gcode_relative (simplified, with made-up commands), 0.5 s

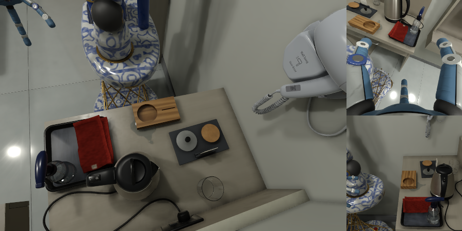R 154 -244 217, 84 20 -50, 8 -97 -25, 142, tips 0 -82 147, 71 41 147, -71 41 147. Base. Camera 659 7 673, -33 23 -92, 26 96 14

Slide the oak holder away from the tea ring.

G91 G1 X28.4 Y6.3 Z-8.0 A1.3 B5.3 C2.3 S142.1
